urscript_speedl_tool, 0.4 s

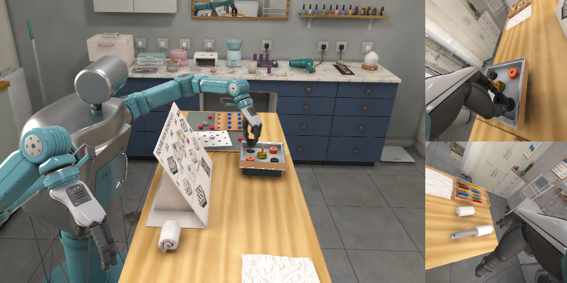R -229 516 574, 0 100 0, 71 0 -71, 96, tips 15 -12 123, 21 106 124, 4 106 125. L 164 662 1361, 0 100 0, -63 0 78, 15, tips 15 -25 124, 15 -65 125, 6 -45 63. Base. Camera 1588, 0 44 90, 100 -1 0

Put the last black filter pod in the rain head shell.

speedl(in_tool([0.000, 0.000, 0.000, 0.00, 0.00, 0.00]), a=5) # right
rq_move(0) # right
set_thumb([0.000, 0.000, 0.000]) # right
set_index([0.000, 0.000, 0.000]) # right
set_middle([0.000, 0.000, 0.000]) # right
speedl(in_tool([0.001, 0.000, 0.042, 0.00, 0.00, 0.00]), a=5) # left
rq_move(254) # left
set_thumb([0.000, 0.000, 0.000]) # left
set_index([0.000, 0.000, 0.000]) # left
set_middle([0.000, 0.000, 0.000]) # left
set_base([0.000, 0.000, 0.000])
